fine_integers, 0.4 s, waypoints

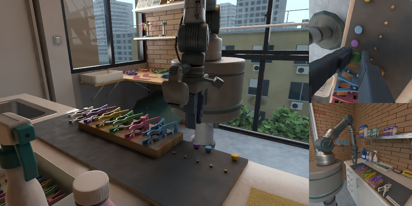R 432 144 101, 1 1 -100, 100 -2 1, 18. Base. Camera 967 414 347, -76 -58 -28, -60 80 -3
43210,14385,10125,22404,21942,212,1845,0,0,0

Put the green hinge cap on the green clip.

44336,-445,12364,22275,21815,282,44,0,-6,-1
